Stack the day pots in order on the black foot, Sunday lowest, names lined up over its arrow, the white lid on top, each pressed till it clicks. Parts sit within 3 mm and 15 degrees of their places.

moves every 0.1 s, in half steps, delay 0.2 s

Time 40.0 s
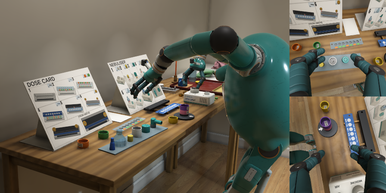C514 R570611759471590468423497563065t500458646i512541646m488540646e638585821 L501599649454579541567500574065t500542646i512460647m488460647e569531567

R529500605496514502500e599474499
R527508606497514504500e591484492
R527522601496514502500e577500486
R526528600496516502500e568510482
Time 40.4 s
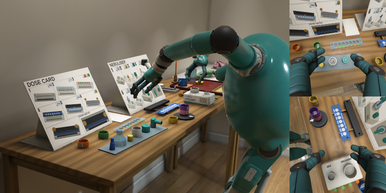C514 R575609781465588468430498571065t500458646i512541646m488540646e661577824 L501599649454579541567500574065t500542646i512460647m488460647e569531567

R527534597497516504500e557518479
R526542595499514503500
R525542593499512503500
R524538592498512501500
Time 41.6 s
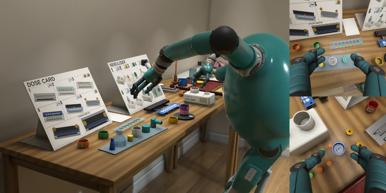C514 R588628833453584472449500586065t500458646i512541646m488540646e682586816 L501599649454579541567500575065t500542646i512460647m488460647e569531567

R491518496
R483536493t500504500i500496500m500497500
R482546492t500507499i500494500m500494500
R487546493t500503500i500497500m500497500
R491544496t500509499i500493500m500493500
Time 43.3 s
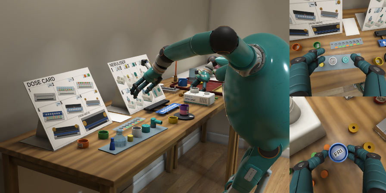C514 R584642831453584473449500586045t500468645i512530647m488530646e679593814 L501599649454579541567500575065t500542646i512460647m488460647e569531567

Rt500510497i500492498m500492498
Rt500522493i500484495m500484495
Rt500531488i500477492m500478492
Rt500529489i500478493m500478493
Rt500529489i500477493m500477493
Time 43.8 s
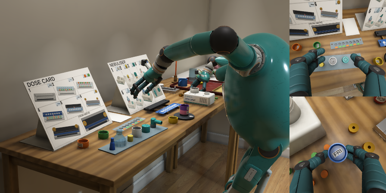C514 R584642831453584473449500586039t500471645i512527646m488527646e679593814 L501599649454579541567500575065t500542646i512460647m488460647e569531567

hold
hold
R500474500
R501448497
R506428490
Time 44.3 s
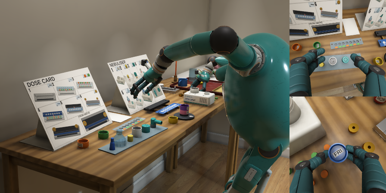C514 R584642831453584473449500586038t500472645i512527646m488527646e679593814 L501599649454579541567500575065t500542646i512460647m488460647e569531567

R515420481
R525416466
R535420454
R535430454
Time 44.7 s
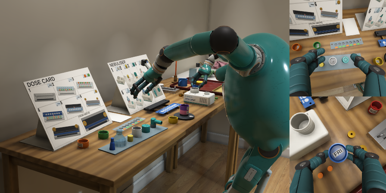C514 R586628829453584473449499586038t500472645i512527646m488527646e682586816 L501599649454579541567500575065t500542646i512460647m488460647e569531567

R528444463
R516470478
hold
hold
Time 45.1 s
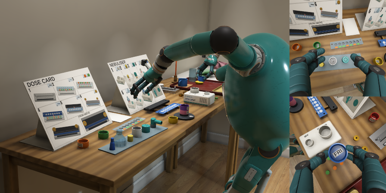C514 R593613820454584473449499586038t500472645i512527646m488527646e690580815 L501599649454579541567500575065t500542646i512460647m488460647e569531567

hold
hold
B500501500
B500503501
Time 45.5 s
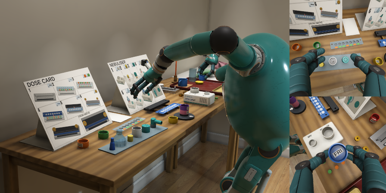C514 R594612819454584473449500586038t500472645i512527646m488527646e690580814 L501599649454579541567500575065t500542646i512460647m488460647e569531567

B501506502
B501508503
B501511503
B502513504
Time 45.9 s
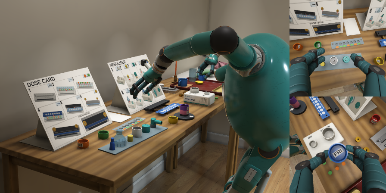C514 R593612818454584472448500586038t500472645i512527646m488527646e689580813 L500599647454579541566500575065t500542646i512460647m488460647e569531566

B502515505
B502517505
B502519506
B503521506
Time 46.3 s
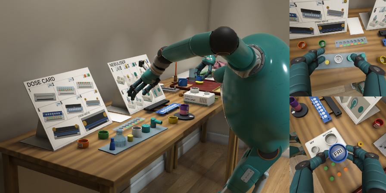C514 R588612812454584472447500585038t500472645i512527646m488527646e685580809 L498599640453579540565500576065t500542646i512460647m488460647e568531560

B503523507
B503525508
B503527509
B503529509
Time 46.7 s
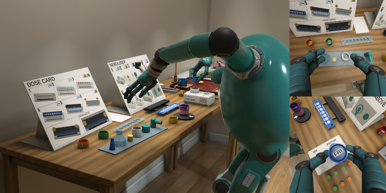C514 R581612803455584471446500584038t500472645i512527646m488527646e679580802 L494599629453579539564500577065t500542646i512460647m488460647e566531551

B504530509
B504531510
B504533510
B504535511
